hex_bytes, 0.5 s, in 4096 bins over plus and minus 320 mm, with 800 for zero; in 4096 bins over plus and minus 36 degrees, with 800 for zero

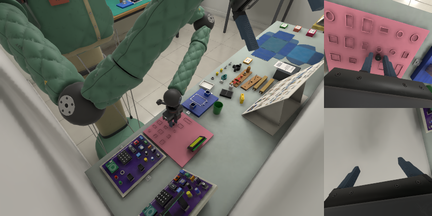R 191 157 306, 28 57 -77, -33 81 48, 110. L 13 839 599, 0 100 0, 72 0 70, 29. Camera 1649, -5 76 65, 100 6 0

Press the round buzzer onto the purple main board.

8008008008008008000008017FC800800800800FFF
